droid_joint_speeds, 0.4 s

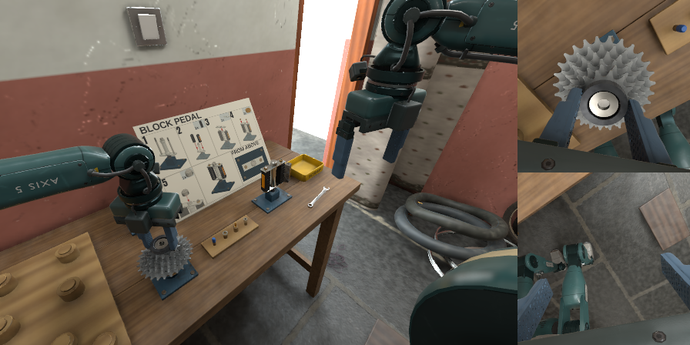R joints -6 116 27 117 -58 95 -144, 335 -344 304, 0 0 -100, 0 -100 0, 110. L joints 97 16 -100 86 -83 82 41, 477 24 121, 0 0 -100, -48 -88 -1, 44. Torso joints 362. Base. Camera 110 -36 508, 75 -34 -56, -41 -91 0

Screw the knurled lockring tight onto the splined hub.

[0.00, 0.00, 0.00, 0.01, -0.01, -0.01, 0.00, 0.00, -0.06, 0.02, 0.06, 0.01, -0.05, 0.03, -1.97, 0.69, 0.004, 0.000, 0.000, 0.000]
